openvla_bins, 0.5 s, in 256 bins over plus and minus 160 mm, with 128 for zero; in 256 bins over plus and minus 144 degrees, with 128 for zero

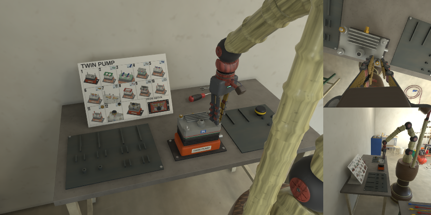R 220 36 990, 0 81 59, 83 -33 45, 22. Base. Camera 1582, 0 -81 -59

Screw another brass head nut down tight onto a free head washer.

126 131 124 128 83 95 42 128 128 128
